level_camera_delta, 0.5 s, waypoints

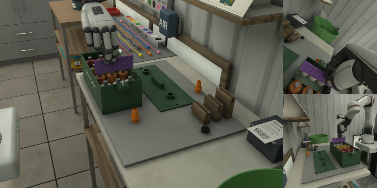R -117 411 921, 5 99 -12, 38 -13 -91, 0, tips 21 55 176, 34 77 178, 9 77 178, -15 61 79, -31 60 72. Base. Camera 612, 0 52 85, 100 0 0

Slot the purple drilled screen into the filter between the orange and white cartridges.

R500512501499502498500t501511496i499494498m499495498r500500500l501499500 B500500500
